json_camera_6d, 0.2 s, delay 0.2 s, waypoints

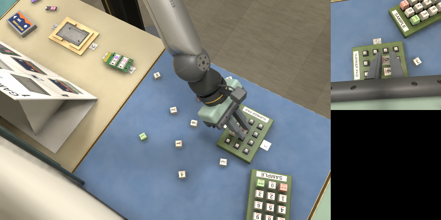R 184 47 783, 59 64 49, -59 76 -28, 15. Base. Camera 822, -11 -41 -90
{"arm": {"position": [0.184, 0.047, 0.783], "rotation": [0.554, 0.129, -0.823, -0.592, 0.756, -0.280], "gripper": 0.015}, "base": [0.000, 0.000, 0.000]}

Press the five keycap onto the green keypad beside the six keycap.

{"arm": {"position": [0.188, 0.051, 0.785], "rotation": [0.576, 0.099, -0.812, -0.551, 0.781, -0.295], "gripper": 0.000}, "base": [0.000, 0.000, 0.000]}
